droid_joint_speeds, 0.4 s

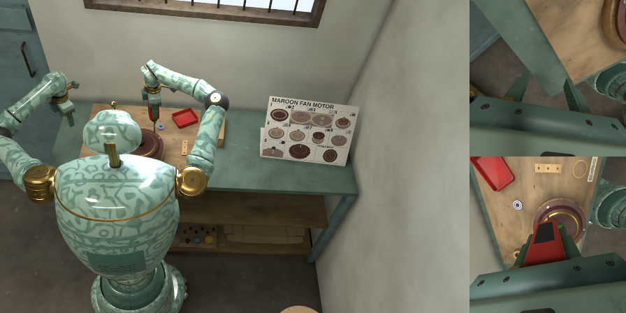R joints 120 23 -102 86 -103 106 -73, 520 -95 267, 0 1 -100, -98 -19 0, 42. L joints 85 47 -63 96 133 -136 48, 521 271 203, 1 0 -100, -76 -65 -1, 62. Torso joints 295. Base. Camera -710 -195 1547, 60 -14 -79, -8 -99 11

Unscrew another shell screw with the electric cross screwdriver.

[-0.06, -0.64, 0.06, -0.54, 0.03, 0.03, 0.22, 0.71, 0.00, 0.00, 0.00, 0.01, 0.00, 0.00, 0.01, 0.44, 0.000, 0.000, 0.000, 0.000]
